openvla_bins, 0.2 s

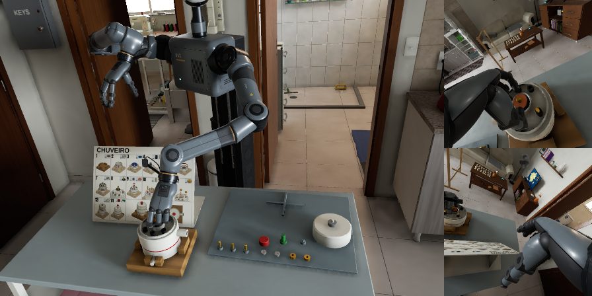R -373 -185 1288, 8 87 48, -66 41 -63, 96, tips 17 -13 122, 29 106 123, 6 107 125, -18 107 121. L -210 239 1122, -11 85 52, 10 -51 85, 20, tips 18 -21 108, 26 -71 109, 6 -44 74, -13 -40 66. Camera 1717, -8 -87 -48

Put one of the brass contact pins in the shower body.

128 128 128 128 128 128 255 128 128 128 128 128 128 128 128 128 128 128 128 128 117 122 128 128 128 53 128 128 128 128 128 128 128 128 128 128 128 128
